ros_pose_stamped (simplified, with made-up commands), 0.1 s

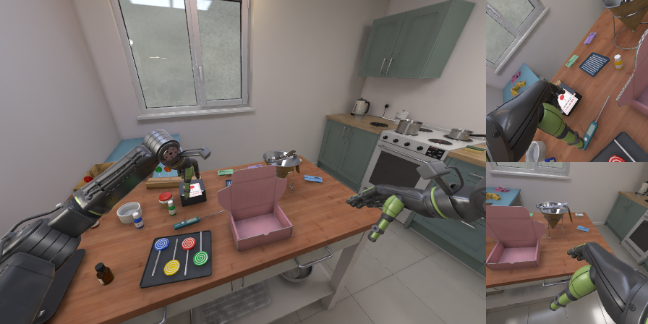R 449 -272 193, 4 50 -87, 100 -8 0, 96, tips 15 -12 123, 21 106 124, 4 106 125, -13 107 122, -28 104 102. L 597 219 160, 0 0 -100, -100 0 0, 72, tips 15 12 123, 16 -105 124, 6 -44 75, -10 -40 67, -21 -39 59. Base. Camera 113 5 519, 88 6 -47, 7 -100 0
right_pose: {position: {x: 0.4485, y: -0.2723, z: 0.1927}, orientation: {x: -0.711, y: -0.653, z: -0.190, w: 0.177}}
right_gripper: {position: 0.0960}
right_thumb: {thumb_x: 0.0150, thumb_y: -0.0121, thumb_z: 0.1231}
right_index: {index_x: 0.0211, index_y: 0.1057, index_z: 0.1242}
right_middle: {middle_x: 0.0040, middle_y: 0.1064, middle_z: 0.1253}
right_ring: {ring_x: -0.0125, ring_y: 0.1067, ring_z: 0.1216}
right_little: {little_x: -0.0282, little_y: 0.1044, little_z: 0.1022}
left_pose: {position: {x: 0.5971, y: 0.2189, z: 0.1600}, orientation: {x: 0.707, y: -0.707, z: -0.001, w: 0.001}}
left_gripper: {position: 0.0720}
left_thumb: {thumb_x: 0.0151, thumb_y: 0.0123, thumb_z: 0.1230}
left_index: {index_x: 0.0156, index_y: -0.1055, index_z: 0.1238}
left_middle: {middle_x: 0.0059, middle_y: -0.0440, middle_z: 0.0748}
left_ring: {ring_x: -0.0098, ring_y: -0.0401, ring_z: 0.0666}
left_little: {little_x: -0.0209, little_y: -0.0387, little_z: 0.0594}
base: {forward: 0.0000, left: 0.0000, turn_left: 0.000}

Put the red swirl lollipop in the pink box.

right_pose: {position: {x: 0.4486, y: -0.2724, z: 0.1926}, orientation: {x: -0.711, y: -0.653, z: -0.190, w: 0.177}}
right_thumb: {thumb_x: 0.0149, thumb_y: -0.0120, thumb_z: 0.1231}
right_index: {index_x: 0.0211, index_y: 0.1056, index_z: 0.1243}
right_ring: {ring_x: -0.0126, ring_y: 0.1067, ring_z: 0.1216}
right_little: {little_x: -0.0282, little_y: 0.1043, little_z: 0.1022}
left_pose: {position: {x: 0.5906, y: 0.2186, z: 0.1570}, orientation: {x: 0.687, y: -0.727, z: -0.001, w: 0.001}}
left_gripper: {position: 0.0581}
left_thumb: {thumb_x: 0.0151, thumb_y: 0.0013, thumb_z: 0.1240}
left_index: {index_x: 0.0156, index_y: -0.0950, index_z: 0.1248}
left_middle: {middle_x: 0.0059, middle_y: -0.0440, middle_z: 0.0747}
left_ring: {ring_x: -0.0098, ring_y: -0.0402, ring_z: 0.0663}
left_little: {little_x: -0.0207, little_y: -0.0386, little_z: 0.0594}
